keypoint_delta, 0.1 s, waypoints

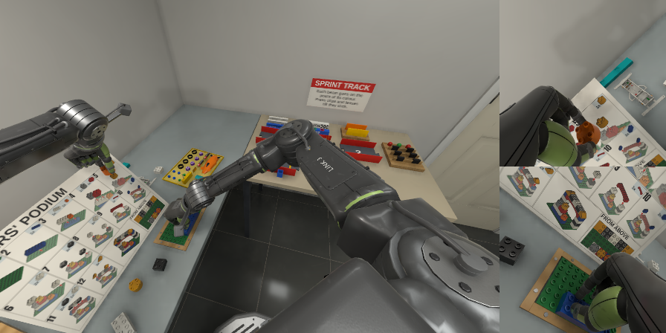R -238 612 321, 1 100 0, -97 1 24, 0, tips 15 36 124, 16 57 126, 7 44 75, -10 40 66, -22 39 59. L -433 397 398, 0 100 0, 91 0 -42, 13, tips 14 -29 124, 15 -69 125, 6 -45 62, -10 -43 56, -22 -42 51. Base. Camera 1439, 0 70 71, 100 0 0

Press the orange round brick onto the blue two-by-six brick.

R504524498504500500504500500t500499500i500500500m500500500r500500500l500500500 L502498498489500505511500495t505464484i506537483m500500500r501501501l500500500 B500500500
